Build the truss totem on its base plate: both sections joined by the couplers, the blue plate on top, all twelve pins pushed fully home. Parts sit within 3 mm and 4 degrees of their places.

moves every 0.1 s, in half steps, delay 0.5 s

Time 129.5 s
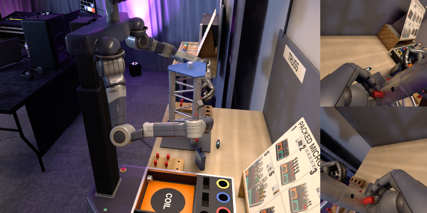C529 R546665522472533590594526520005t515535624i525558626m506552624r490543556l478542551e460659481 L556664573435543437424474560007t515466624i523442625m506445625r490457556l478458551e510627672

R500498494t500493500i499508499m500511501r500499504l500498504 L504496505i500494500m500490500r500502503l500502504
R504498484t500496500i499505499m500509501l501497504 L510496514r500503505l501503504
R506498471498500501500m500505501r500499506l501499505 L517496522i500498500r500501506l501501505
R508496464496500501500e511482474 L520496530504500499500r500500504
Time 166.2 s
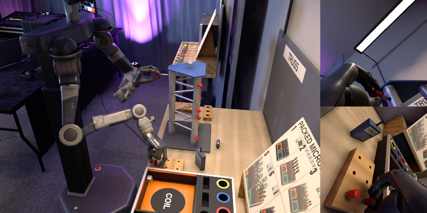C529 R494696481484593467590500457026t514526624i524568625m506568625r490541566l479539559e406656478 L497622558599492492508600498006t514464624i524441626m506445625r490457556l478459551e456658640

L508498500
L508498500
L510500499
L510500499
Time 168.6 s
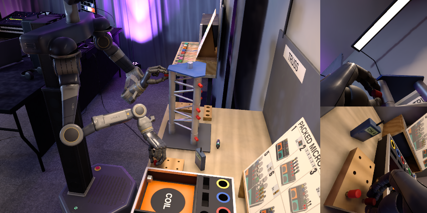C529 R494696481483593466590500456012t515532624i524559625m507560625r490541566l479539559e407656478 L507622556599492492508600498013t514467624i523438626m506441625r490457556l478459551e459656639

Rt501512496i499494498m500498498r500500497l501500497 L486524529495492520500l501501504
Rt501509498i499495499l501501497 L498534536496488528500t500499500m500499500r500500502l500500502
R498496501i499495498r500500497 L508540541495486533500r500500502
R498488501i499494498r500500497l501500498 L513540544496486535500r500500502
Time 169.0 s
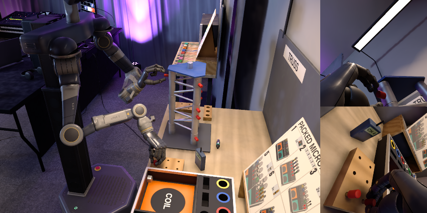C529 R494696481483593466590500456010t515532625i524557625m507557625r490541566l479539559e407656478 L502623558600494492506600498028t515476624i523432625m506433625r490459561l478460556e457658640

R499478502m499496499l500500498 L515540544494486535500r500500502
R497464505499498498500i499495498r500500497l500500498e509490489 L515542544494486535500
R496452509499498496500e509488487 L515542544494486535500r500501501
R495448520495496489500r500500497l500501498 L515542544494484535500
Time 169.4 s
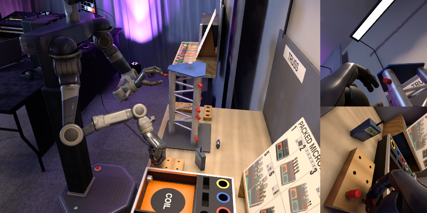C529 R494696481483593466590500456008t515534624i524557626m507558625r490541563l479539556e407656478 L501631565599513501487599495027t515474624i523432625m506432625r490459564l478461559e449661642

R495452533491492482500 L515542544496484535500
R492460544487490477500 L515542546496486535500
R493466554484488473500i499496499r499501499l500501499 L517542545493486533500
R492468559485486471500e485502500 L517542545493486533500
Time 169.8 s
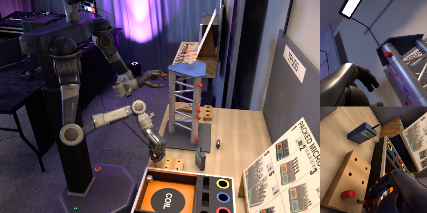C529 R494689482485593465590498457007t515534624i524556625m506557625r490541560l479539554e408654476 L505641575591539509462592488027t515474624i523432625m506432625r490459565l478461559e443663644

R492468557485486469500e490496495 L517542545496486535500
R493468554483486470500r500501499 L517542545496486535500
R494470556483486470500 L517544543494486535500
R492474559485486469500 L517544545494486535500
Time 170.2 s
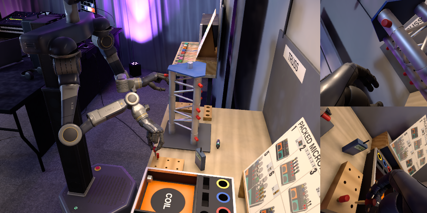C529 R493680490503590456591479464007t515534624i524556625m506557625r490541558l479541552e405656477 L508652585576562517441578479027t515474624i523432625m506432625r490460566l478461559e437665644

R492476559485486471500 L517544545494486535500
R494478558485486471500t500509497i499495498m500496498r500501499 L519544544496486535500
R494480558485486469500t500508498m500497498 L519544544496486535500
R494480558483486470500 L519544544495486533500
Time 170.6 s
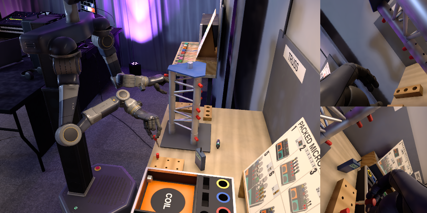C529 R493672502529580447587455478007t515534624i524556626m506557625r490542557l478541552e404655476 L512662594555581521425559469027t515474624i523432625m506432625r490460566l478461559e432667642

R492480559483488470500i499496499 L520544546493486533500
R492480559485488469500t501508498i499497499 L518544547494486535500
R494480558485486471500 L517544545496486535500
R494482558483486472500 L515546537496488528500
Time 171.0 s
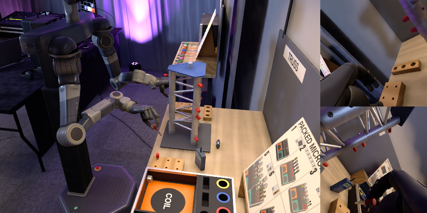C529 R493667515551565443575434494007t514534624i524555625m506557625r490543556l478541551e408655477 L515673604529593522416536458027t515474624i523432625m506432625r490460566l478461559e435666640

R494484558483486470500 L513546530496490522500
R494486558485486469500 L508542519498494513500
R494488558485486469500 L501538510500498506500e501500504
R494492558485486469500 L499528502
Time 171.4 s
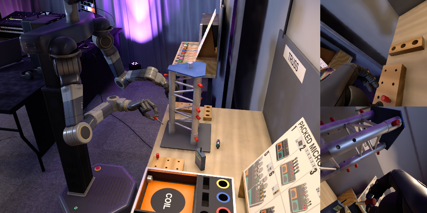C529 R492661530571541443556418511007t514534624i524555625m506558625r490543556l478541551e414656481 L519685615498598519416509447027t515474624i523432625m506432625r490460566l478461559e443664642

R497494559485486471500 L498518501
R498494557485486471500
R499494552485486471500e507510531 L498502501
R504494543487490477500
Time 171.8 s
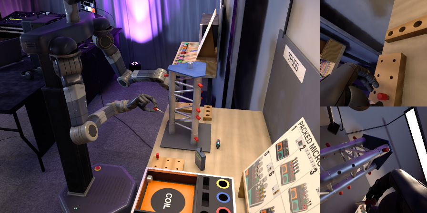C529 R492658541583519447537410525007t514534624i524555625m506558625r490543556l478541551e418659487 L520693618488598518417500444027t515474624i523432625m506432625r490460566l478461559e444663642

R508496529492492486500
R510496514496494493500
R509498504499498496500
R506498498
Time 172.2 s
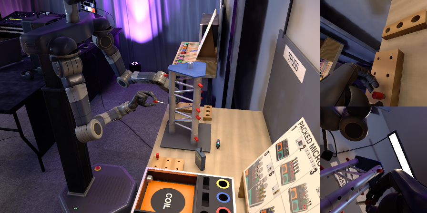C529 R492655555589491456511409539007t514534624i524555625m506558625r490543556l478541551e421662494 L520696618488598518417500444027t515474624i523432625m506432625r490460566l478461559e444663642

hold
hold
hold
hold
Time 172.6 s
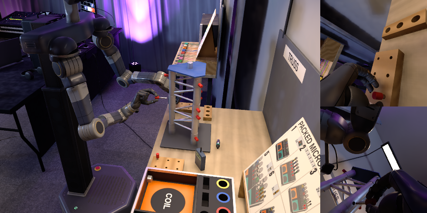C529 R495655558590485459505410542007t514534624i524555625m506558625r490543556l478541551e422662497 L520696618488598518417500444027t515474624i523432625m506432625r490460566l478461559e444663642

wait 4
R499498498501500502500
R504498499
R506500498
R508500498
R510498497
R510498499
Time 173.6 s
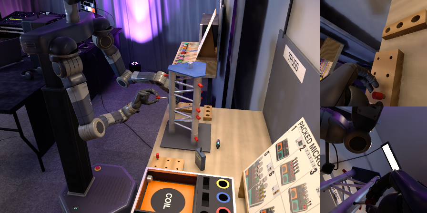C529 R495655558590485459505410542007t514534624i524555625m506558625r490543556l478541551e422662497 L520696618488598518417500444027t515474624i523432625m506432625r490460566l478461559e444663642

R508500498
R508500498t502507498i499496499m500496498
R510498497
R510498497
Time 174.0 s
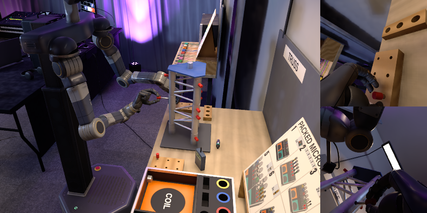C529 R497655558590486459506409542007t514534624i524555625m506558625r490543556l478541551e423662497 L520696618488598518417500444027t515474624i523432625m506432625r490460566l478461559e444663642

R508500498
R508500498
R510498497
R510498497
